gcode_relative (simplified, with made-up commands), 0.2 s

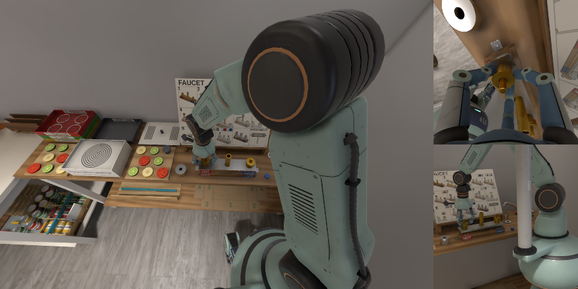R 379 215 83, 0 0 -100, 46 -89 -1, 32, tips 0 -26 146, 14 15 144, -17 20 146. Base. Camera 45 202 689, 56 -7 -83, -12 -99 0

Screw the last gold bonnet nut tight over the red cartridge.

G91 G1 X0.0 Y0.0 Z0.0 A0.0 B0.0 C0.0 S17.9
M100 (thumb) 1.0 0.0 -0.7
M100 (index) 4.0 -1.7 3.3
M100 (base) 0.3 -0.1 0.0
